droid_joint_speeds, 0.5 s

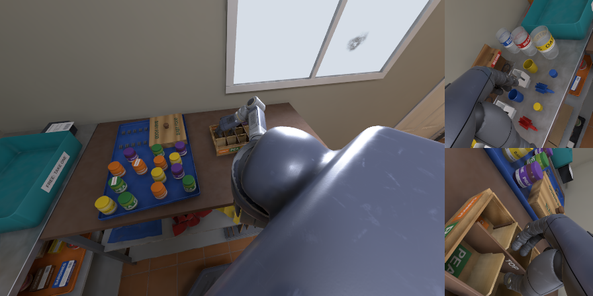R joints 69 50 -13 45 55 -89 -114, 435 -619 64, 31 -21 -93, 65 75 5, 33, tips 15 23 125, 23 71 125, 6 71 125, -10 41 60, -22 41 54. L joints 78 83 -52 112 74 -98 32, 429 355 347, 0 0 -100, -99 -15 0, 96, tips 15 12 123, 21 -106 124, 4 -106 125, -13 -107 122, -28 -104 102. Torso joints 621. Base. Head -56 47. Camera 77 -66 662, 38 -56 -73, -83 -56 0

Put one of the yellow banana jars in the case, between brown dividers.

[-0.09, -0.11, -0.04, 0.66, -0.09, -0.20, 0.79, 0.42, 0.000, -0.007, 0.000, 0.000, 0.006, 0.000, 0.000, 0.006, 0.000, 0.000, 0.000, 0.005, -0.001, -0.001, 0.006, 0.00, 0.00, 0.00, 0.00, 0.00, 0.00, 0.00, 0.00, 0.000, 0.000, 0.000, 0.000, 0.000, 0.000, 0.000, 0.000, 0.000, 0.000, 0.000, 0.000, 0.000, 0.000, 0.000, 0.000, 0.000, 0.000, 0.000, 0.00, 0.00]
